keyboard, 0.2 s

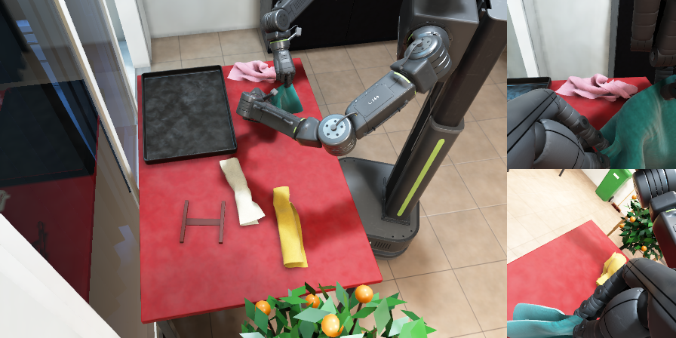R 122 954 1058, 2 100 -5, 29 -5 -96, 0, tips 12 29 106, 20 40 105, 7 43 107, -9 36 47, -18 35 43. L 60 1021 1034, 56 78 28, 44 1 -90, 0, tips 13 -29 105, 20 -41 105, 4 -39 106, -8 -36 47, -18 -35 43. Base. Camera 1161, 1 81 59, 100 -1 0

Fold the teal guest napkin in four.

R> d1 r4 w3 q1 l2 L> d7 f5 w3 i2 q2 l4
